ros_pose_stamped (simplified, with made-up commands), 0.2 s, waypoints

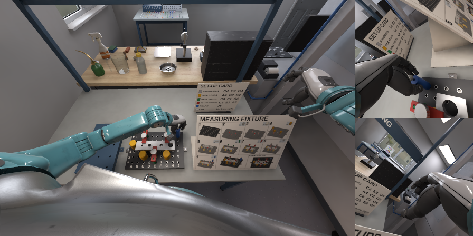R 501 -269 384, 56 0 -83, 83 0 56, 65, tips 15 6 125, 24 87 125, 7 87 126. L 426 98 93, 0 0 -100, -83 55 0, 30, tips 15 -24 125, 24 -70 125, 7 -70 125. Base. Head 14 53. Camera 97 18 659, 58 15 -80, 25 -97 0
right_pose: {position: {x: 0.5015, y: -0.2688, z: 0.3844}, orientation: {x: 0.676, y: 0.676, z: 0.207, w: 0.209}}
right_gripper: {position: 0.0654}
right_thumb: {thumb_x: 0.0150, thumb_y: 0.0063, thumb_z: 0.1246}
right_index: {index_x: 0.0242, index_y: 0.0865, index_z: 0.1255}
right_middle: {middle_x: 0.0066, middle_y: 0.0869, middle_z: 0.1256}
left_pose: {position: {x: 0.4255, y: 0.0980, z: 0.0932}, orientation: {x: 0.472, y: -0.882, z: 0.000, w: 0.001}}
left_gripper: {position: 0.0304}
left_thumb: {thumb_x: 0.0152, thumb_y: -0.0242, thumb_z: 0.1247}
left_index: {index_x: 0.0237, index_y: -0.0696, index_z: 0.1255}
left_middle: {middle_x: 0.0065, middle_y: -0.0696, middle_z: 0.1252}
base: {forward: 0.0000, left: 0.0000, turn_left: 0.000}
head: {pan: 0.250, tilt: 0.933}

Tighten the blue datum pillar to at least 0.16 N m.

right_gripper: {position: 0.0660}
right_thumb: {thumb_x: 0.0151, thumb_y: 0.0064, thumb_z: 0.1246}
right_index: {index_x: 0.0242, index_y: 0.0863, index_z: 0.1255}
right_middle: {middle_x: 0.0066, middle_y: 0.0871, middle_z: 0.1256}
left_pose: {position: {x: 0.4253, y: 0.0991, z: 0.0923}, orientation: {x: 0.471, y: -0.882, z: -0.001, w: 0.001}}
left_gripper: {position: 0.0302}
left_thumb: {thumb_x: 0.0149, thumb_y: -0.0238, thumb_z: 0.1248}
left_index: {index_x: 0.0237, index_y: -0.0697, index_z: 0.1255}
base: {forward: -0.0001, left: 0.0001, turn_left: 0.000}
